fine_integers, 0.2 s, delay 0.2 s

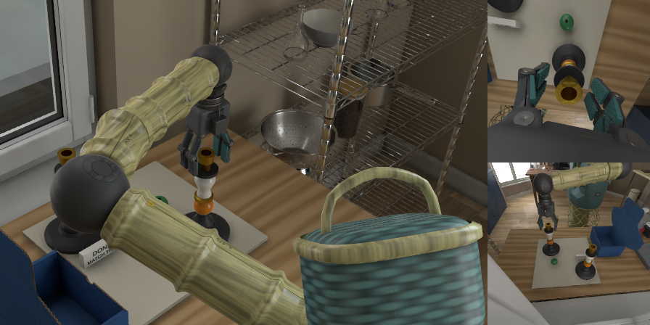R 641 -599 231, 0 0 -100, -37 -93 0, 74. Camera -18 499 1191, 37 -71 -60, -86 -50 7
64088,-59927,23065,-30849,5910,-21,7366

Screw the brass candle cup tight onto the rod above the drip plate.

64049,-59945,25639,-30844,5999,-44,7519
